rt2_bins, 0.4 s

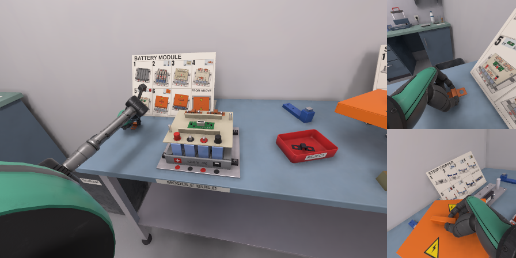R 760 -216 205, 38 70 -61, 87 -49 -2, 5, tips 16 33 125, 16 61 125, 6 45 63, -10 43 56, -22 42 51. L 491 682 16, 43 26 -86, 41 -91 -7, 10, tips 16 -26 124, 16 -59 126, 6 -44 69, -10 -41 61, -21 -40 55. Base. Head 35 30. Camera 137 51 446, 63 49 -60, 57 -82 -8

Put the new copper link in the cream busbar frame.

0 128 128 128 128 128 128 255 128 128 128 128 128 128 128 128 128 128 128 128 128 128 128 128 124 144 127 126 124 255 128 128 128 128 128 128 128 128 127 128 128 127 128 128 127 128 128 128 128 128
